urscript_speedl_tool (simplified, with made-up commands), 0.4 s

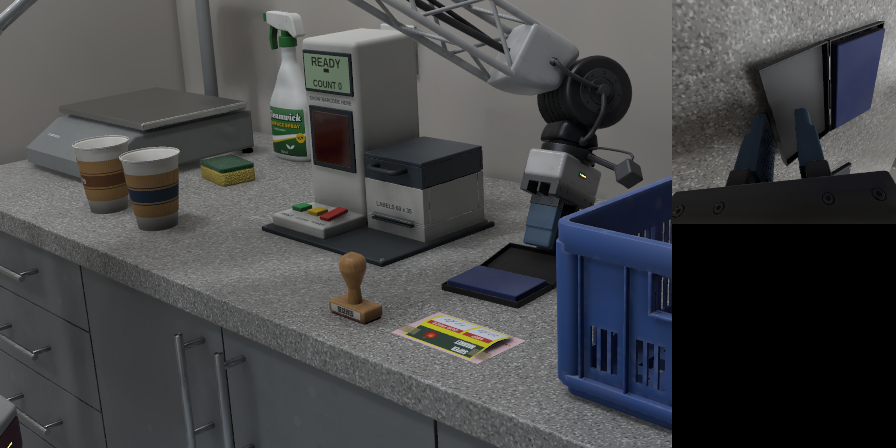R 233 429 1276, -32 88 -34, -61 -47 -64, 22. Camera 463, -2 29 96, 100 7 0

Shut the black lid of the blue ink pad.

speedl(in_tool([0.001, 0.076, -0.038, 0.15, 0.00, 0.00]), a=5)
rq_move(195)
